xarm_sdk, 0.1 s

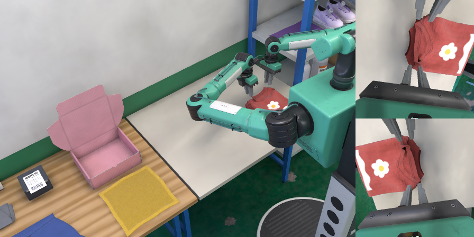R 583 -130 919, -8 14 -99, 99 9 -7, 16. L 571 0 916, -7 -14 -99, -99 -9 9, 16. Base. Camera -656 995 2243, 66 -31 -69, -50 -86 -9
right.set_servo_cartesian([582.5, -130.3, 919.2, -175.8, -8.2, 94.6])
right.set_gripper_position(127)
left.set_servo_cartesian([571.3, 0.1, 916.4, 174.9, -7.8, -84.3])
left.set_gripper_position(126)
base.move(0.0, 0.0, 0.0)

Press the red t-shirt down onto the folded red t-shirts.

right.set_servo_cartesian([575.2, -131.1, 908.4, -178.8, -8.2, 95.0])
left.set_servo_cartesian([564.0, -0.1, 906.0, 178.0, -7.9, -84.7])
base.move(0.0, -0.1, 0.0)
